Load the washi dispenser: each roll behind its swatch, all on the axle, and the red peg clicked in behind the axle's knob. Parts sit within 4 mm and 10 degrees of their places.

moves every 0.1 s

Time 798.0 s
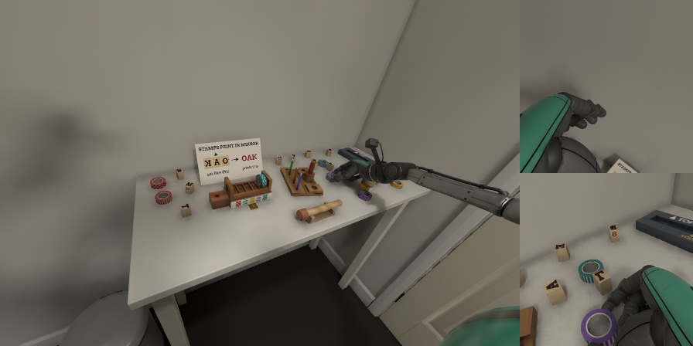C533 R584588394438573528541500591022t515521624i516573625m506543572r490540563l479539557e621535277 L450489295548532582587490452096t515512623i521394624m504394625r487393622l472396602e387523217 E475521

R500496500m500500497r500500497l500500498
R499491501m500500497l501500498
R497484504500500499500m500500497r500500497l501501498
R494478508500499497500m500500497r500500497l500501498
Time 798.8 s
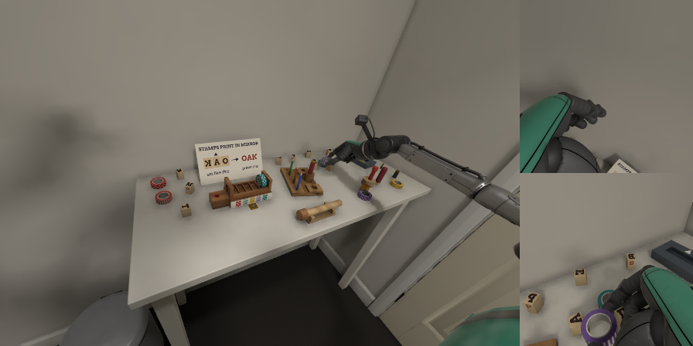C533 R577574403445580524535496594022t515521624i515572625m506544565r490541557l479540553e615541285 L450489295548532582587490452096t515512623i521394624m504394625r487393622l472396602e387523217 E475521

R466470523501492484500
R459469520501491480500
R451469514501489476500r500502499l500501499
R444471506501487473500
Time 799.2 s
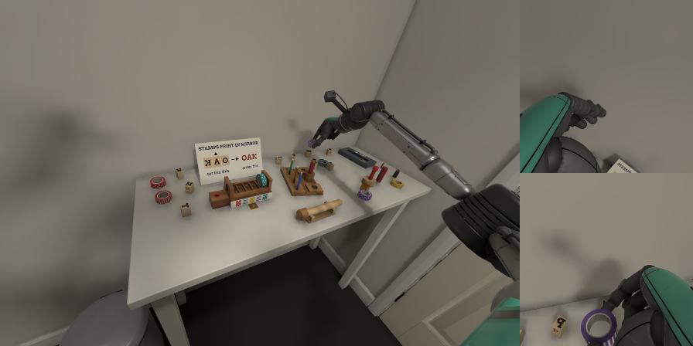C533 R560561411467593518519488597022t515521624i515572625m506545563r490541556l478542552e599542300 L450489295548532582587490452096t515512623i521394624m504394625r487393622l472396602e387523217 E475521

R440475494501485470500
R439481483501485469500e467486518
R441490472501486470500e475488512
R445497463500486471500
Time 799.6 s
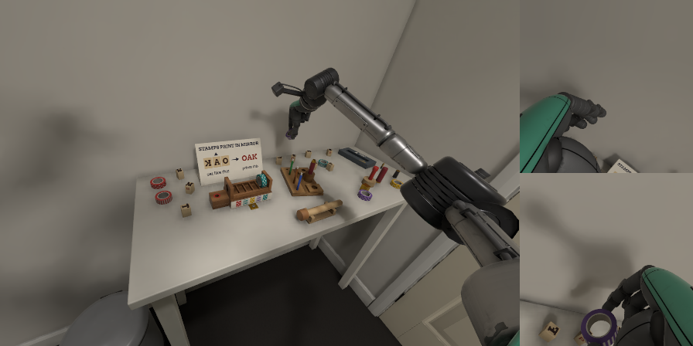C533 R536554405508598517491484598022t515521624i515572625m506545563r490543556l478542551e584537309 L450489295548532582587490452096t515512623i521394624m504394625r487393622l472396602e387523217 E475521

R452504457500487474500
R457508454500488477500
R464513453499490481500
R471515454499492484500
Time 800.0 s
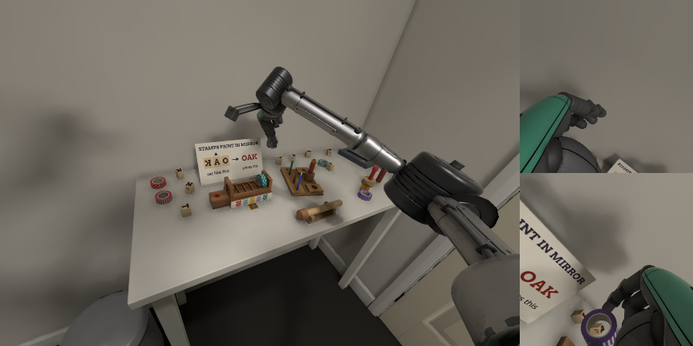C533 R520555388536591521471490595022t515521624i515572625m506545563r490543556l478542551e578537311 L450489295548532582587490452096t515512623i521394624m504394625r487393622l472396602e387523217 E475521

R478517458499494487500e494502502
R483517461499495490500
R486516464499496492500
R488514467499497493500
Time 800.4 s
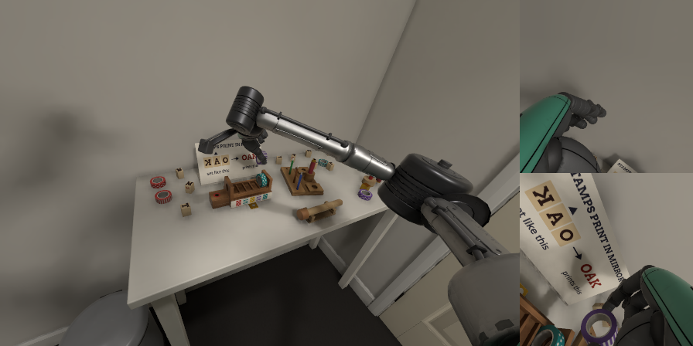C533 R511562368551582525460496592022t515521624i515572625m506545563r490543556l478542551e576538311 L450489295548532582587490452096t515512623i521394624m504394625r487393622l472396602e387523217 E475521

R492511475499498495500
R495507484499498496500
R497504492
hold
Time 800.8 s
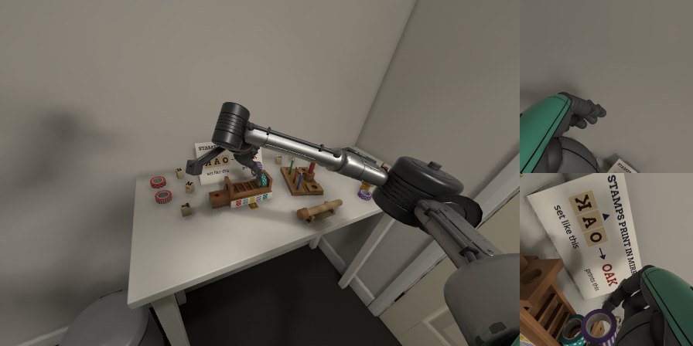C533 R508566361555579527457499590022t515521624i515572625m506545563r490543556l478542551e574540311 L450489295548532582587490452096t515512623i521394624m504394625r487393622l472396602e387523217 E475521

hold
hold
R501507500
R501514500500499501500
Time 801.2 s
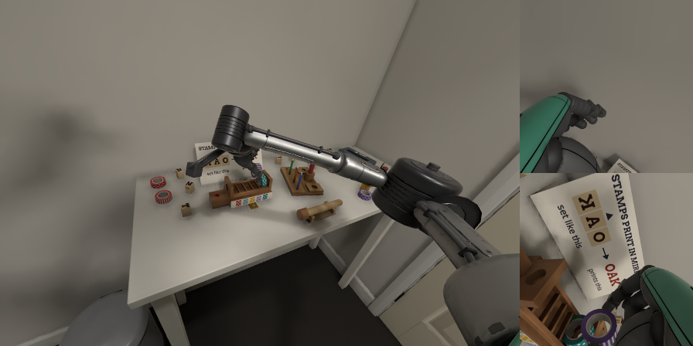C533 R508568361555579526457500590022t515521624i515572625m506545563r490543556l478542551e575540311 L450489295548532582587490452096t515512623i521394624m504394625r487393622l472396602e387523217 E475521

R501516500
R501513500
R501509500
R500506500
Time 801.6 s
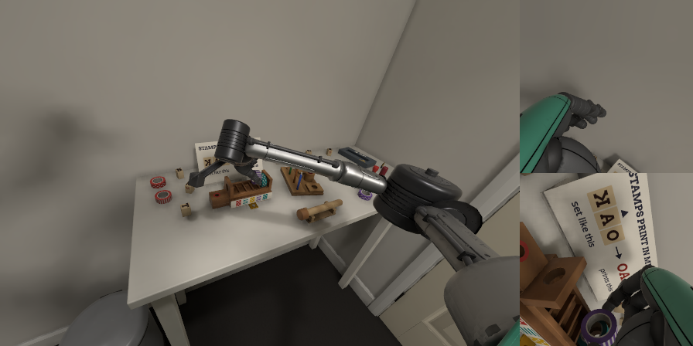C533 R508573361554580527457499590022t515521624i515572625m506545563r490543556l478542551e576543311 L450489295548532582587490452096t515512623i521394624m504394625r487393622l472396602e387523217 E475521

R500505500
R501504500
R502503500
R503503501
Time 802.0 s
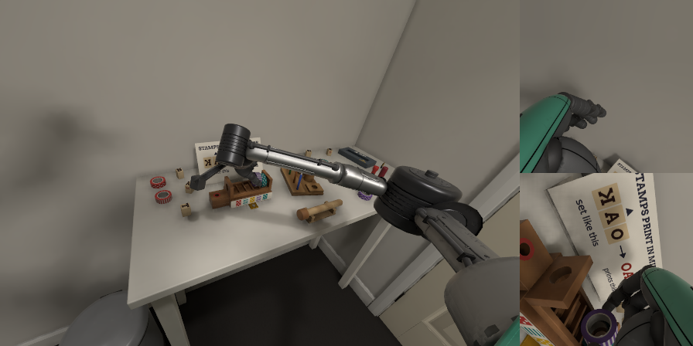C533 R509575361554580527457499590022t515521624i515572625m506545563r490543556l478542551e576544310 L450489295548532582587490452096t515512623i521394624m504394625r487393622l472396602e387523217 E475521

R501503500501500498500
R499504499502500496500
R496505498504500491500e488498503
R495506498506500487500e483497504
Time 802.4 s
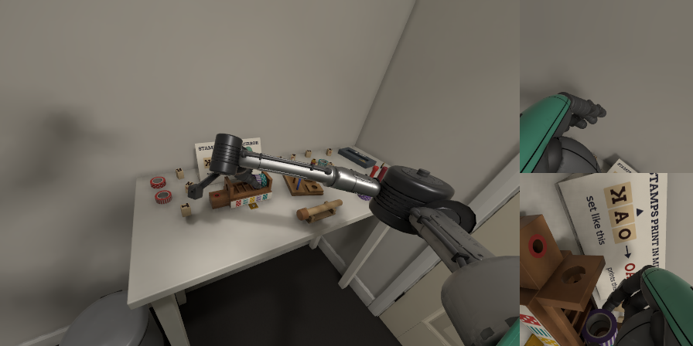C533 R508577361562573530457500590022t515521624i515572625m506545563r490543556l478542551e574544311 L450489295548532582587490452096t515512623i521394624m504394625r487393622l472396602e387523217 E475521

R496504498504500490500
hold
hold
hold
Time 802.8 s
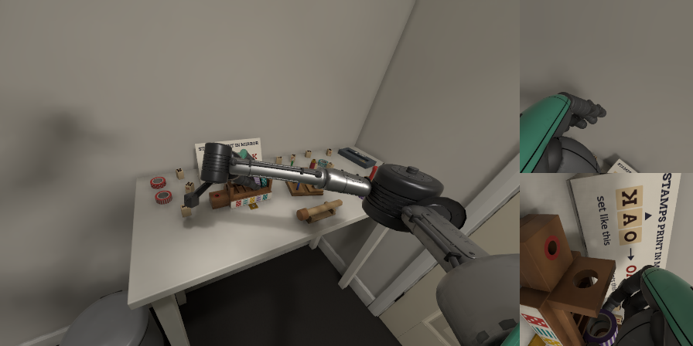C533 R508577361566568532457500590022t515521624i515572625m506545563r490543556l478542551e570544312 L450489295548532582587490452096t515512623i521394624m504394625r487393622l472396602e387523217 E475521

Rt500508499i501491498
R500499500500500501500t500503500i500497500
Rt500499500i500501500
R500500500500500501500t500499500i500502500
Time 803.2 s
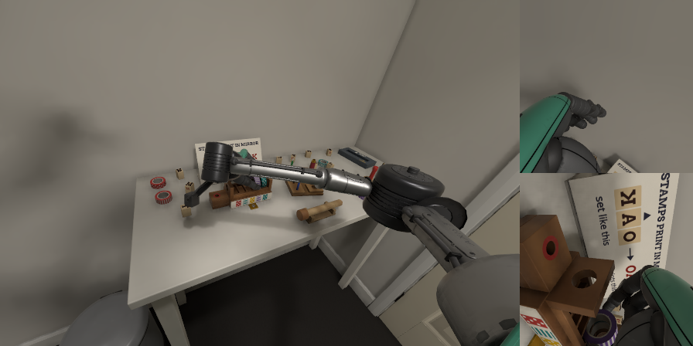C533 R508577361565569532457500590025t515520625i515574626m506545563r490543556l478542551e571544312 L450489295548532582587490452096t515512623i521394624m504394625r487393622l472396602e387523217 E475521

Rt500498500i500502500
R500498499500500499500t500498500i500502500
R500495499t500495500i500505500m500500502r500499501l500499501
R501490500t500490500i500510500m500499506r500497503l500500503
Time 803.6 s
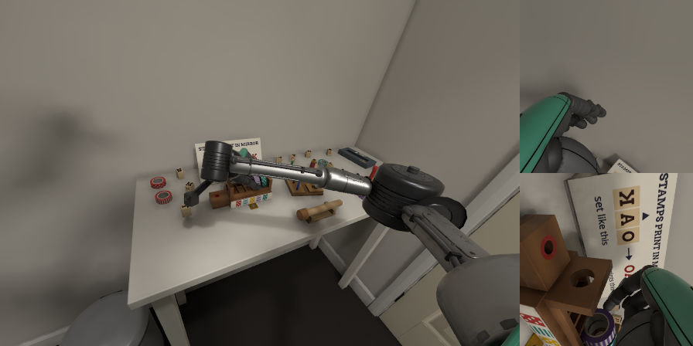C533 R508576360566568532457500590030t515516625i515577626m506544564r490542556l478542551e571543312 L450489295548532582587490452096t515512623i521394624m504394625r487393622l472396602e387523217 E475521

R505484499501501501500i500510500r500498506l500499504
R510479497503503504500m500500506r500499504l501498506
R520479494505507507500i500502500m500500506r500500503
R529482491507510510500r500500502l500499502
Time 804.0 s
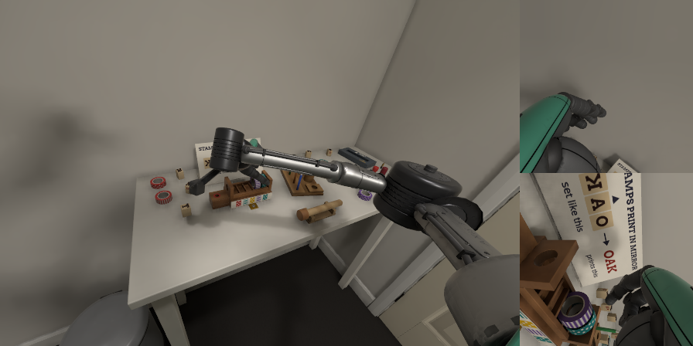C533 R514568359563571531463492593041t515509625i515586626m506544572r490540562l478540557e575541311 L450489295548532582587490452096t515512623i521394624m504394625r487393622l472396602e387523217 E475521

R538486491508513512500r500500502l500500502
R545489493510515514500r500500502
R552491495511518517500m500500501r500500502e544497480
R558492498512520519500r500500502e547494474
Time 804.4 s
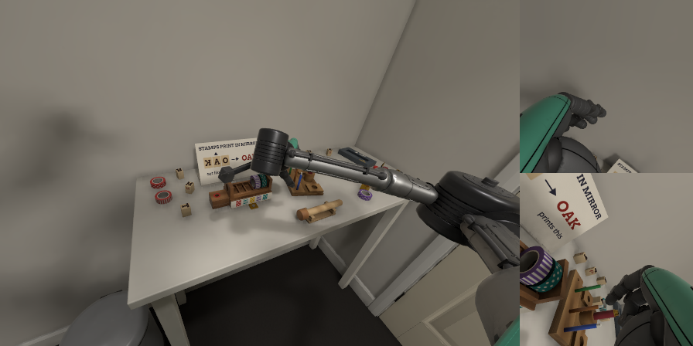C533 R534564356552580529491471595041t515508625i515585626m506544574r490540564l478540559e592541304 L450489295548532582587490452096t515512623i521394624m504394625r487393622l472396602e387523216 E475521

R562494501513520519500r500500502l501499501e548493467
R563496503513521520500r500500502
R563497504513521520500
R563499506513521520500
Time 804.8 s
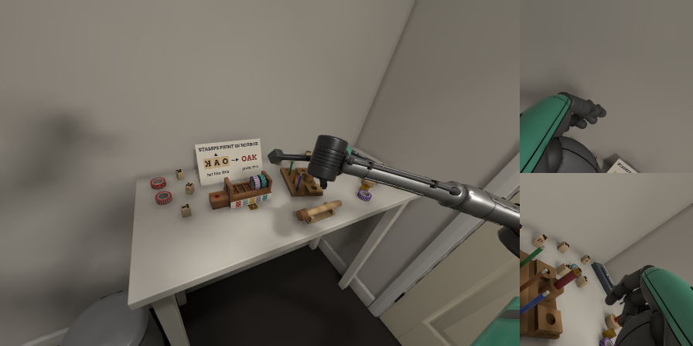C533 R561563358535588533530456584041t515508625i515585626m506544574r490540566l479539560e612538289 L450489295548532582587490452096t515512623i521394624m504394625r487393622l472396602e387523217 E475521

R563501509513520519500
R562503511513520519500
R562505512514520520500
R563506514514521520500e514491470
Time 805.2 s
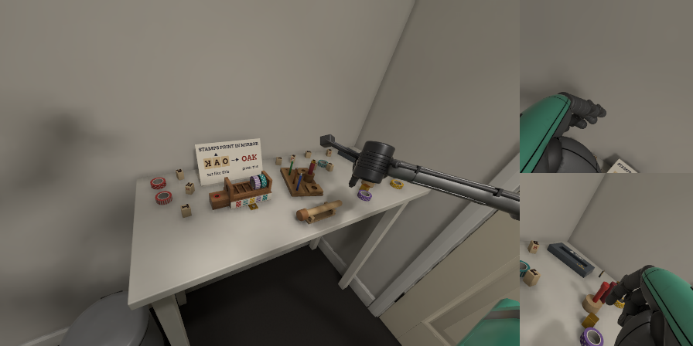C533 R588565363520588543566456560041t515508625i515585626m506544574r490540566l479539560e624530271 L450489295548532582587490452096t515512623i521394624m504394625r487393622l472396602e387523216 E475521

R562508516513520519500
R561509517513519519500
R559511518512519518500
R556511519512518517500
